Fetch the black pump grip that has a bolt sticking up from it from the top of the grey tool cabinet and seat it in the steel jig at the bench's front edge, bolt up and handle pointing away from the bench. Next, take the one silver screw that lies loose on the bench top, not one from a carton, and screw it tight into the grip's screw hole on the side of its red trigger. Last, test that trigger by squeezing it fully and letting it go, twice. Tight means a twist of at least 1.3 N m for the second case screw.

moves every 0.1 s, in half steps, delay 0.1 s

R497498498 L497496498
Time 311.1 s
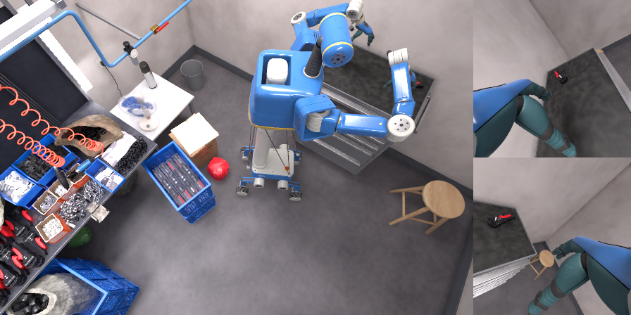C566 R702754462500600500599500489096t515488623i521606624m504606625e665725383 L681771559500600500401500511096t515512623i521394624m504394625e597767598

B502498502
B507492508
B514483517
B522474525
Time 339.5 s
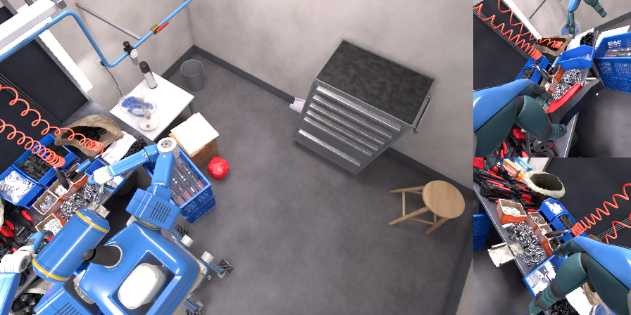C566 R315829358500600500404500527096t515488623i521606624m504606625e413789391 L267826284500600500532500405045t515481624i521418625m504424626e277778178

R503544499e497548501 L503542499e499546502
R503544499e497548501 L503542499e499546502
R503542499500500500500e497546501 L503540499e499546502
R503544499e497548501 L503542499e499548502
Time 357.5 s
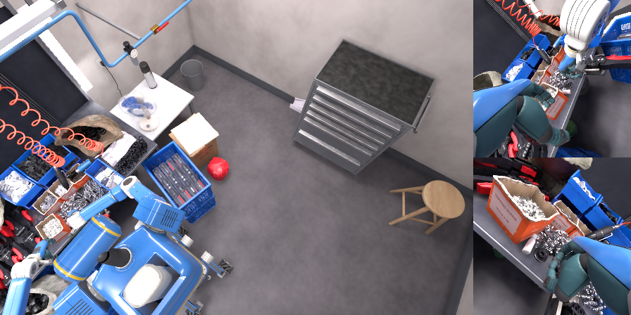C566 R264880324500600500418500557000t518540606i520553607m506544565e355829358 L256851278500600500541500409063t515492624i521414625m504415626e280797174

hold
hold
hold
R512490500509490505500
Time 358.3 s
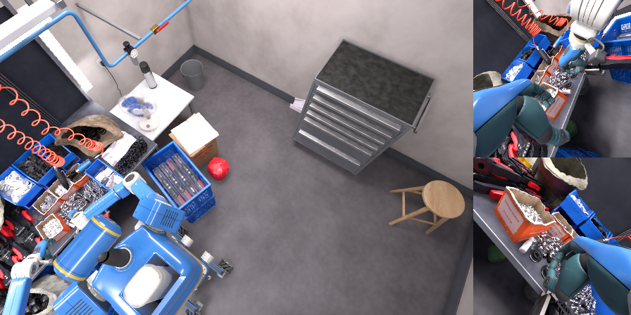C566 R268875326489599513410485540000t518540606i520553607m506544565e360827364 L256851278500600500541500409063t515492624i521414625m504415626e280797174

R526484504521474515500e526486531
R527484502521474515500
R528482503521474515500
R527484505520474514500
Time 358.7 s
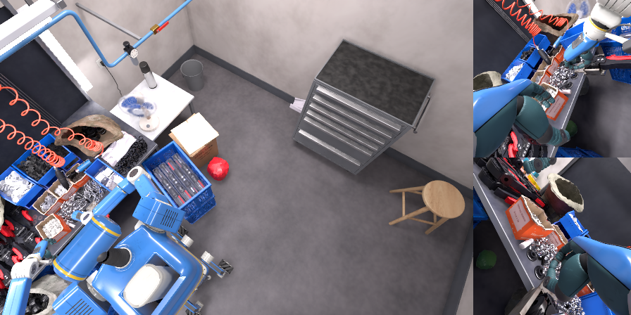C566 R272873326477594524407472521000t518540606i520553607m506544565e364825369 L256851278500600500541500409063t515492624i521414625m504415626e280797174

R526486506522472513500
R525484505522472513500
R527484505521472515500
R527484505521474515500
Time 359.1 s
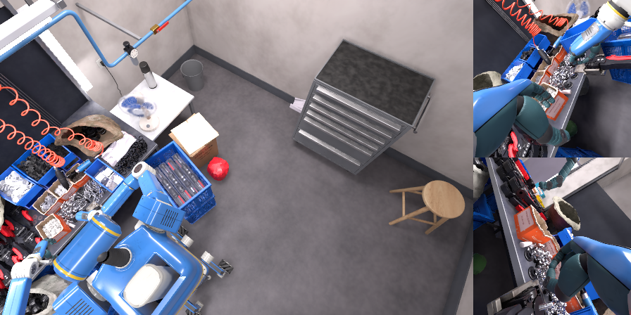C566 R277869328460585533409459494000t518540606i520553607m506544565e373822377 L256851278500600500541500409063t515492624i521414625m504415626e280797174

R527486505521474515500e530480527
R526484506521474515500
R526486506521472515500 L502498504
R525488505521472515500 L506510525501498498500
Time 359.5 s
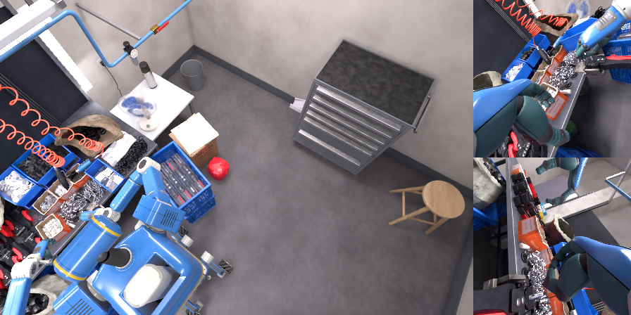C566 R281866329446576537416454473000t518540606i520553607m506544565e378819381 L256851278500600500541500409063t515492624i521414625m504415626e280797174

R524488507520474514500 L514522548500498496500
R521490508520474514500 L517528559501496494500
R521494508521474515500 L515530560501496494500
R519496507521472515500 L517530559501496494500
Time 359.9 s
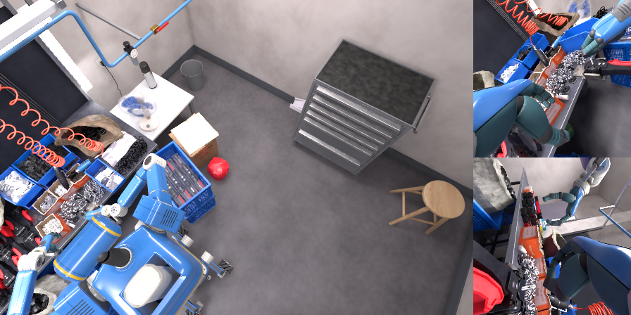C566 R285864330432564535429451450000t518540606i520553607m506544565e386817385 L258856288504600501543499410063t515492624i521414625m504415626e277805181

R518494506521472515500e531486514 L517528559501496494500
R517496507521474515500 L517528559501496494500
R515498506521474515500 L515528558503496495500e489536554
R515502506521472515500 L515528558503498495500
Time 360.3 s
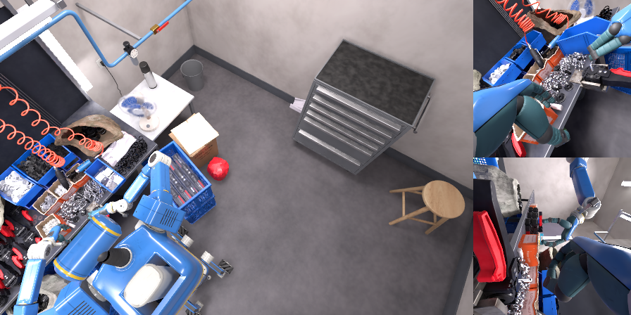C566 R288863331419551530446454430000t518540606i520553607m506544565e393815388 L261863300509600502546498411063t515492624i521414625m504415626e274816193

R512502507521472515500 L517528559501498494500
R512504507521474515500 L517528559501496494500
R510504506521474515500 L514528555503496495500
R508506507521472515500 L510516534502498497500
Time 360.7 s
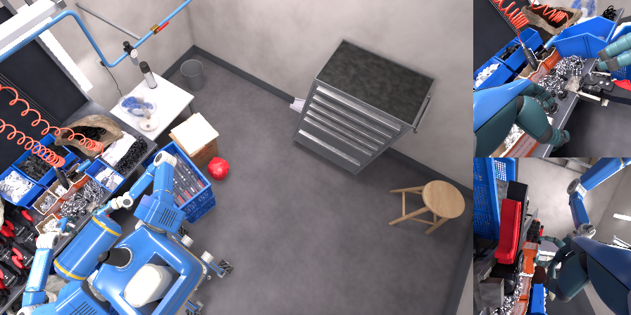C566 R290864332408536518468463413000t518540606i520553607m506544565e401817389 L265870314514599503548496412063t515492624i521414625m504415626e272824207

R506508506521472515500
R505508503523474516500
R503508502523472516500
R504508505522472513500 L501498498
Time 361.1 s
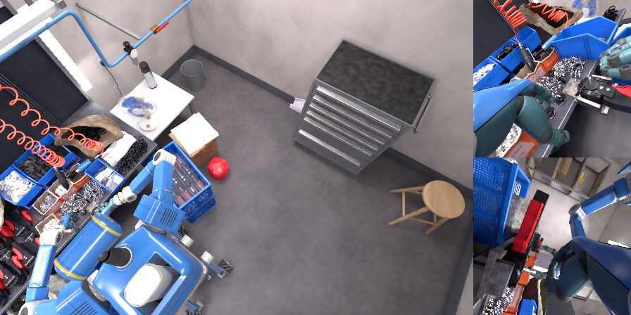C566 R291866333403524504490476403000t518540606i520553607m506544565e397811390 L265871315515599504548496412063t515492624i521414625m504415626e272825209

R503510506522472513500
R503512506521472515500t501501500i500496498m500501499
R504512505520474514500
R505512503515480509500
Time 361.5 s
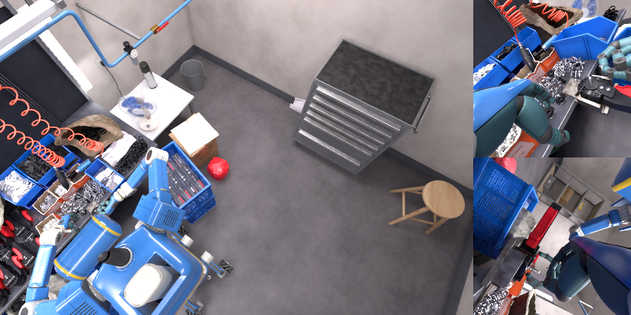C566 R291868334402514488511492401000t518539606i519552607m506544564e390805390 L265871316515599504548496412063t515492624i521414625m504415626e273825209

R503514502510488506500
R503518499
R501520498
R500512500
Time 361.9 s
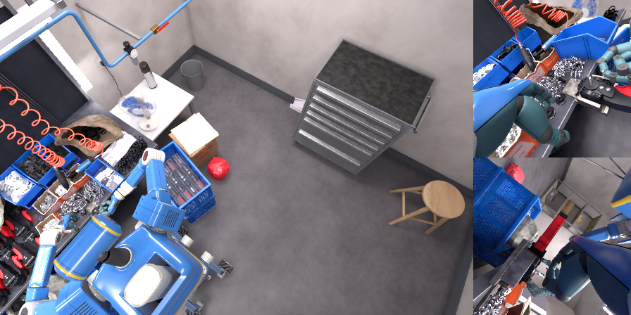C566 R291872334402513483517496402000t519539606i519552607m506545564e387805389 L265871316515599504548496412063t515492624i521414625m504415626e273825209

R501504498
hold
hold
hold
R503498499505500499500
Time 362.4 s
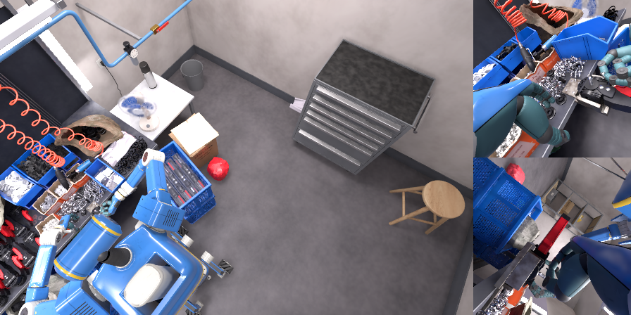C566 R291874334402513483517496401000t519539606i519552607m506545564e387807389 L265871316515599504548496412063t515492624i521414625m504415626e273825208

R503502499511500497500
R501502498513500498500
R501502498511500497500
hold
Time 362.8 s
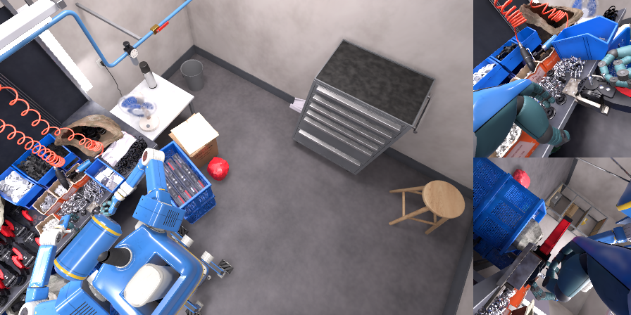C566 R291874334402515484517503401000t519539606i519552607m506545564e387805389 L265871316515599504548496412063t515492624i521414625m504415626e273825208

hold
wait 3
R503500499
R503504499
R501506498
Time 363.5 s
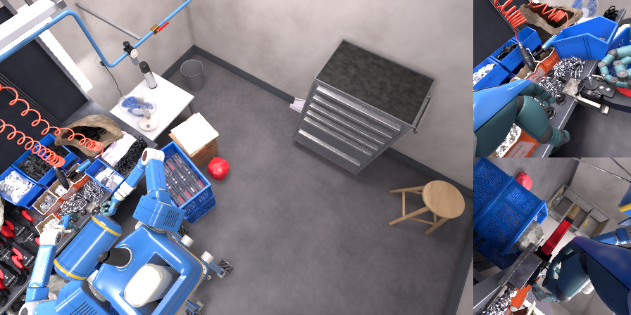C566 R291875334403516484517504402000t519539606i519552607m506545564e387805389 L265871316515599504548496412063t515492624i521414625m504415626e273825209

R501504498
hold
Rt499503499
Rt499502499m500500501
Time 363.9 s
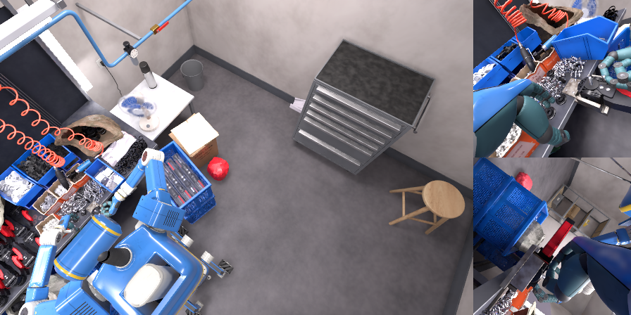C566 R291876334403516484517504402000t519539606i519552607m506545564e386806389 L265871316515599504548496412063t515492624i521414625m504415626e273825209

Ri500498498m500500502
Rm500499503
hold
Rt500501500
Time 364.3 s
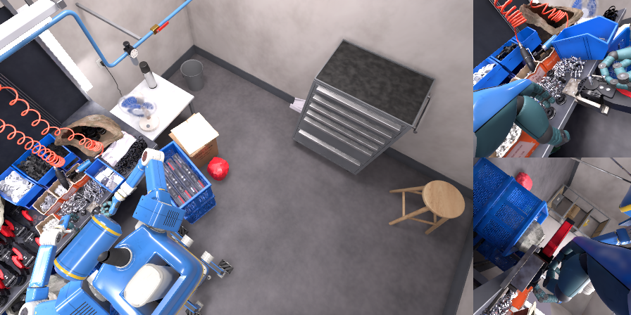C566 R291876334403516484517504402000t518539606i519552607m507544566e386806389 L265871316515599504548496412063t515492624i521414625m504415626e273825209

hold
Ri501498499
Ri500499500
Rt500499500i500501500
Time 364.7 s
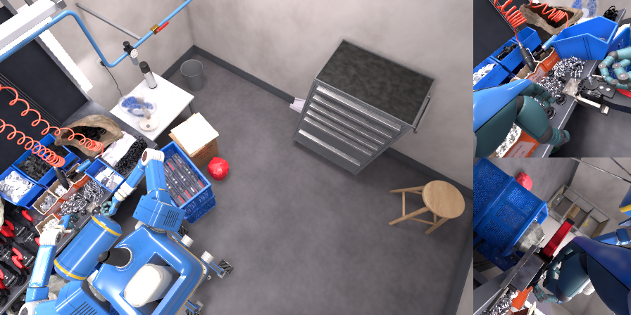C566 R291876334403516484517504402000t518539607i519552608m507543567e386806389 L265871316515599504548496412063t515492624i521414625m504415626e273825209

Rt500496500i499503500
Rt500494500i499506499
Rt500493500i499510500m500500502
Ri499510500
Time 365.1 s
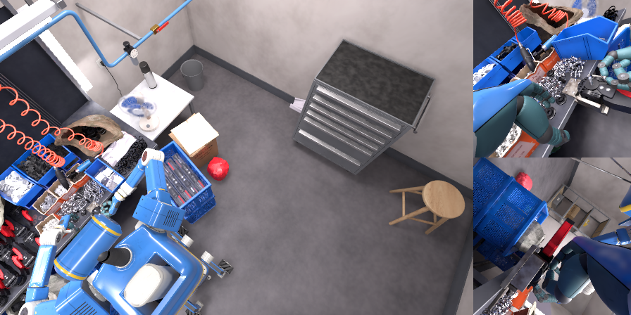C566 R291876334403516484517504402001t518534606i519557607m507543567e386806389 L265871316515599504548496412063t515492624i521414625m504415626e273825209

Rt500498500i499508501m500500502
Rm500500505
Ri500499501m500500505
Ri500497500
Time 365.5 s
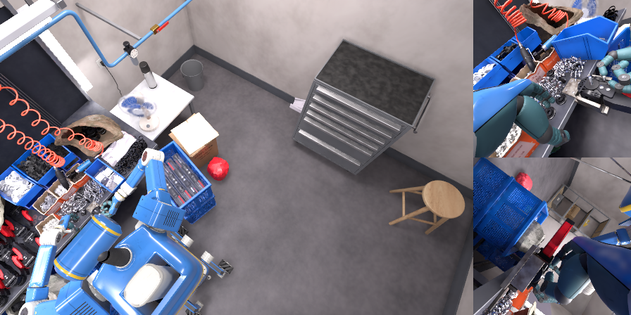C566 R291876334403516484517504402007t518532606i518565608m507543571e386806389 L265871316515599504548496412063t515492624i521414625m504415626e273825209

R509494501
R517488503
R521486503
R522486502
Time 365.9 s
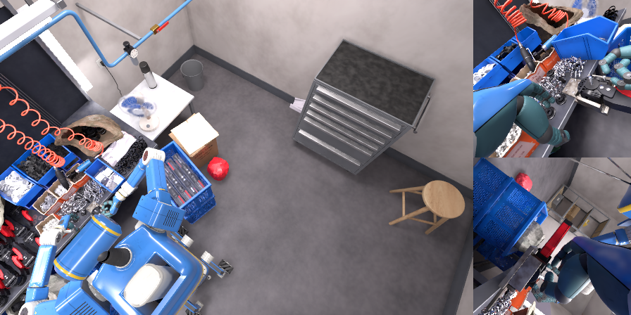C566 R294875335403516484517504401006t518532606i518562608m507543574e389804390 L265871316515599504548496412063t515492624i521414625m504415626e273825209

R521486501
R520486502
hold
hold
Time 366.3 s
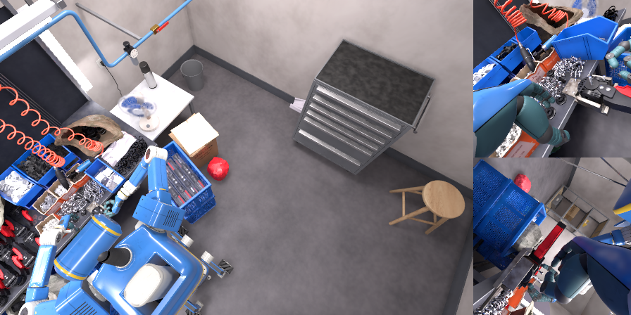C566 R298873335403516484517504401006t518532606i518562608m507543574e392802391 L265871316515599504548496412063t515492624i521414625m504415626e273825208

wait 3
R503496499t500499501i500501502m500500501
Rt500493509i499509511m499501511
Rt500479517i498525517m498509532
Rt499465516i501536514m497538547
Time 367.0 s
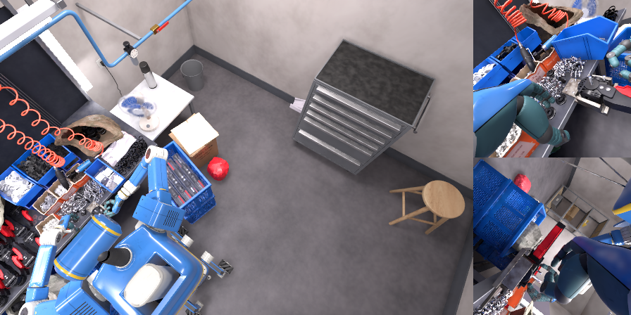C566 R298873335403516484517504402012t518528611i517568615m506543580e392802391 L265871316515599504548496412063t515492624i521414625m504415626e273825209

Rt498465508i503530506m498560539
Ri505519499m499554520
Rt498489499m501531504
Rt499494499m501511499
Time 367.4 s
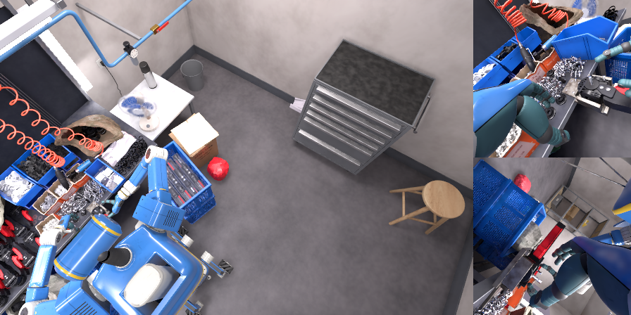C566 R298873335403516484517504402090t517493624i519602625m503595626e392802391 L265871316515599504548496412063t515492624i521414625m504415626e273825209

hold
hold
Lt506496501i501494500m500498500
Lt531479499i504475495m500484501
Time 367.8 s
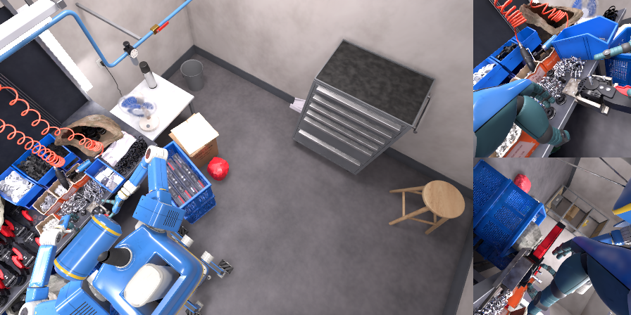C566 R298873335403516484517504402096t516487623i521605624m504606625e392802391 L265871316515599504548496412063t516492624i521413625m504415626e273825209

Lt551454486i509455483m500457495
Lt545431466i511451473m501444484
Lt525441465i510465474m501451477
Lt506462474i506481481m501470478
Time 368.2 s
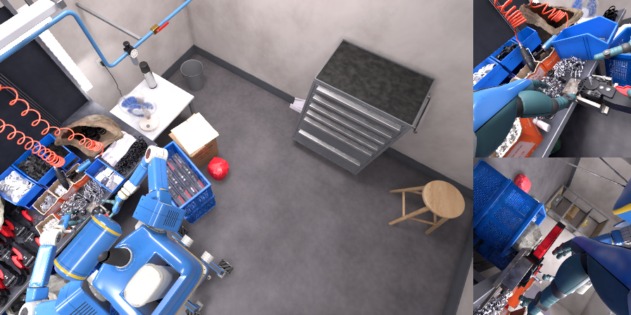C566 R298873335403516484517504402096t516487623i521605624m504606625e392802391 L265871316515599504548496412059t570440606i530366606m505366618e273825209

Lm501484484
Lt499493495
Rt500502501i500497501m500497500 Lt498496498i500502503m500503504
R504472500t500512501i500483501m500487500 Li498511512m500513513
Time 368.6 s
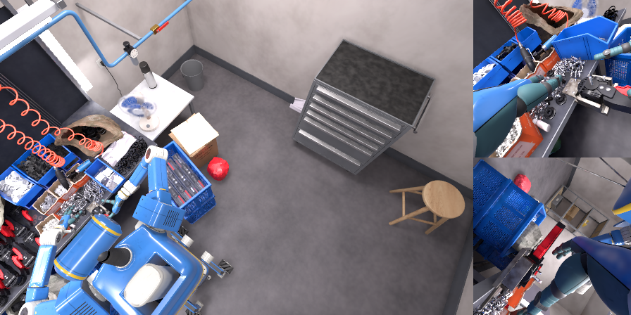C566 R298873335403516484517504402096t516488623i521605624m504606625e392802391 L265871316515599504548496412050t570414587i534354593m506344599e273825209

R511438502i500484501 Lm500512512
R510426503499502497500t500512501i500487500m500487500 Li498510509m500504504
R504436505497506494500t500509501m500488500 Lm500503502
R494446510490514489500i500494500m500495500 Li500502502m500503503
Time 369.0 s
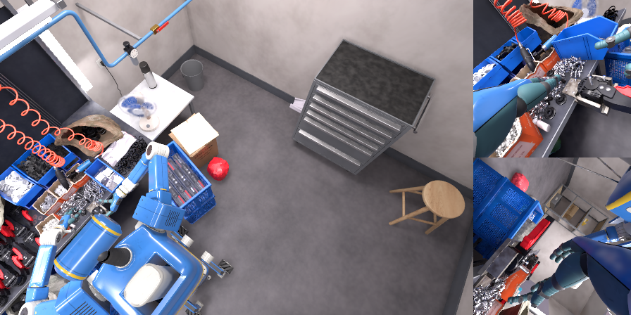C566 R299860336403518486515503401072t516502626i521588625m504590625e396792393 L265871316515599504548496412037t569413587i532367606m506354610e273825209

R485452517486522485500t499503498m500495500 Lm500503503
R481460521483526481500t499507499m500497500 Lm500501501
R478464522483526481500t500502500i500496500m500496500
R476468521482528483500i500499500m500499500
